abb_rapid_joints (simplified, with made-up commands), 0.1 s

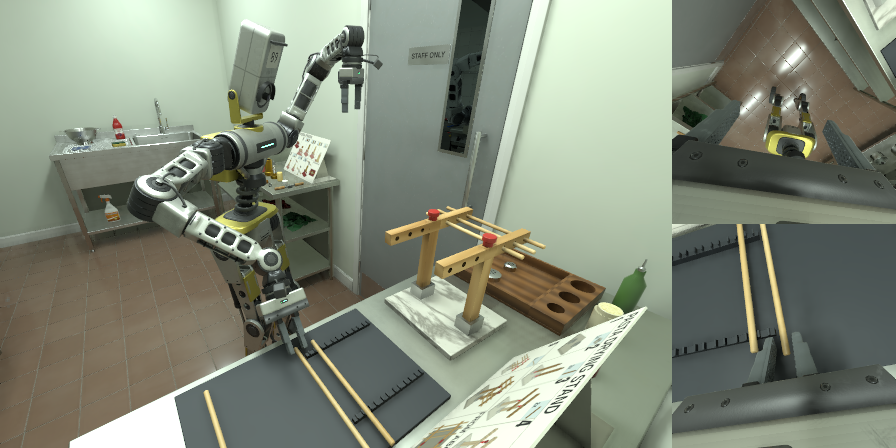R joints 85 72 -119 97 -147 46 -88, 490 -482 33, 54 -34 -77, -53 -85 0, 23. L joints 157 22 -126 79 -32 102 -137, 380 136 500, 0 0 -100, 0 -100 0, 110. Torso joints 480. Base. Camera 783 -926 602, -36 83 -44, 92 40 0
T_ROB_R: MoveAbsJ [85.0,72.4,-119.4,96.7,-146.5,45.5,-88.1], v10, fine, tool0;
T_ROB_R: g_MoveTo 22.5;
T_ROB_L: MoveAbsJ [157.3,21.7,-125.9,78.7,-31.8,102.5,-136.9], v10, fine, tool0;
T_ROB_L: g_MoveTo 110.0;
Set_torso [480.3];
Set_base [0.0,0.0,0.0];

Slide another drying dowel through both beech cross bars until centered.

T_ROB_R: MoveAbsJ [83.5,71.5,-119.4,95.6,-147.8,44.6,-86.4], v80, fine, tool0;
T_ROB_L: MoveAbsJ [157.2,21.7,-125.8,78.6,-31.7,102.5,-137.0], v10, fine, tool0;
